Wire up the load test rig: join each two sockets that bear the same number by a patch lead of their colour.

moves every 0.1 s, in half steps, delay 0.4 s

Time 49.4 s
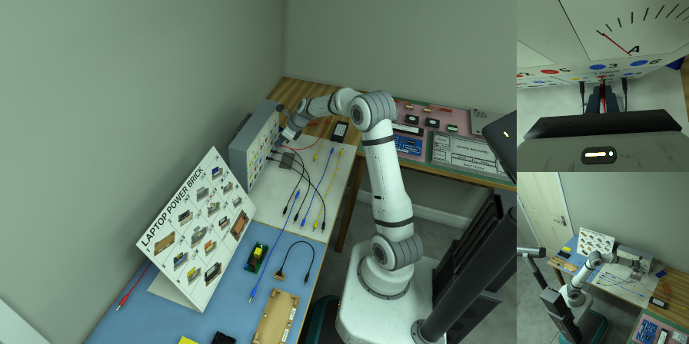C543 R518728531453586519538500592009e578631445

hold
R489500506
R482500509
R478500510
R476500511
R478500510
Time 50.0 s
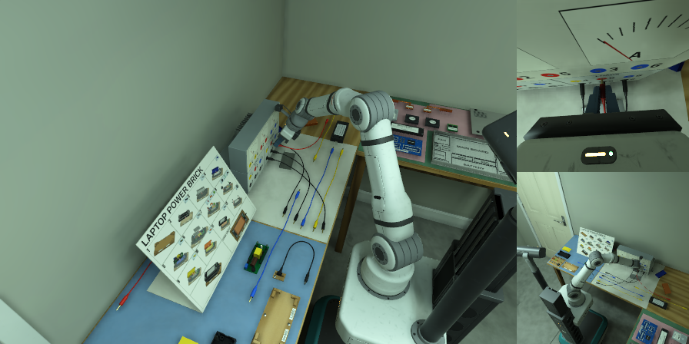C543 R517728531453586519538500593009e577632446

R484500508
R491500505
R497500503
hold
hold
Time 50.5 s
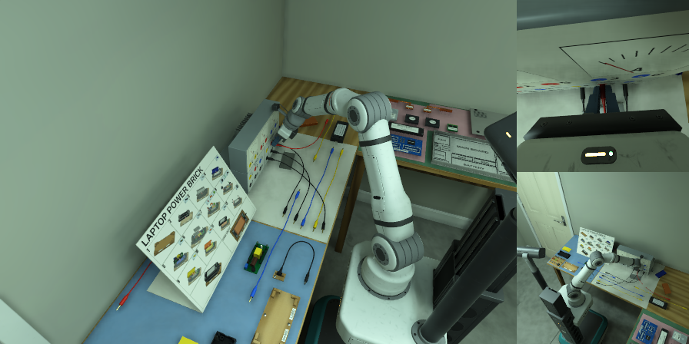C543 R515728532454587518538501593009e575633447

hold
R500500500500500500500
hold
hold
hold
R500500500500500500510
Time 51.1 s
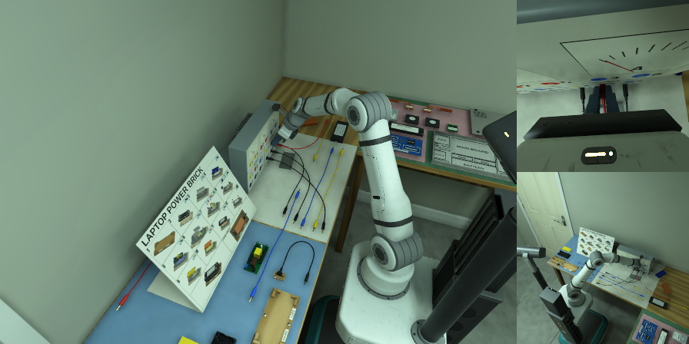C543 R515728532454587518538500593009e576632447

hold
hold
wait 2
R504488499501500502500
R511474496
R521458475501490502500
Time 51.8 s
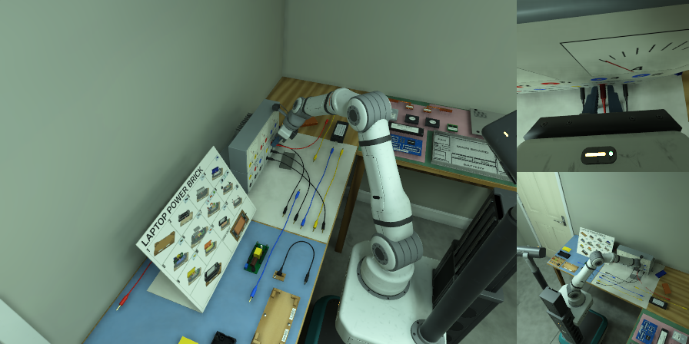C543 R515728532454587518538500593020e576632447

R529452451500478500503
R524468424500462500500
R512492402500444500500
R502510393499436498500
R502514389499434498500
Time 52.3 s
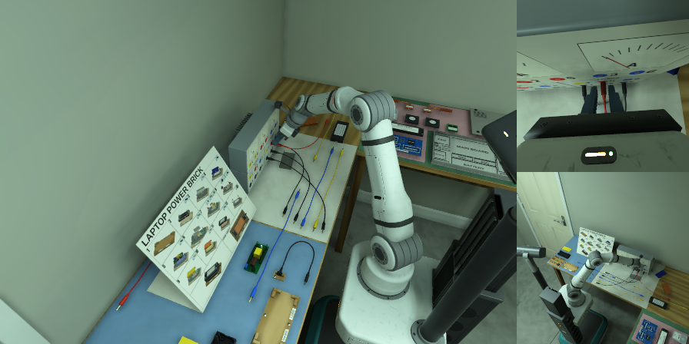C543 R518722529452586517533500594019e580628441

R502512387500432500500
R504512386500432500500
R504512388500432500500
R504514388499432498500
R505512390499434498500
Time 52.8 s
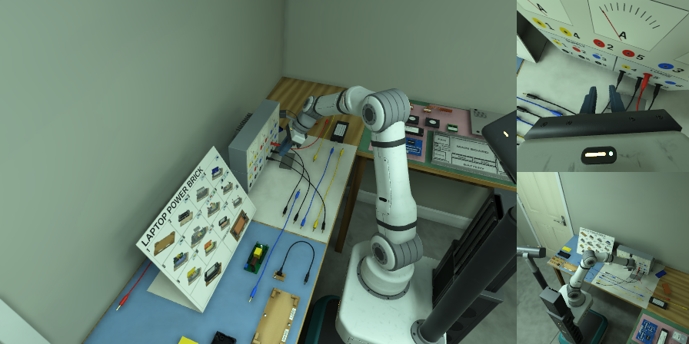C543 R521721505450587494488500599022e582624434

R505512390499434498500
R507516395498436501500
R507522406498442501500
R505536432500458500500
R502548459500476500500
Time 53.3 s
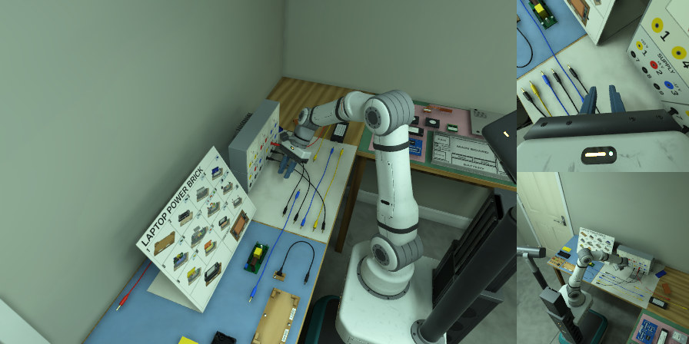C543 R522724476463587467433499574022e581621427

R500548483499488498500
R501540496
R499524498
R500510500
hold
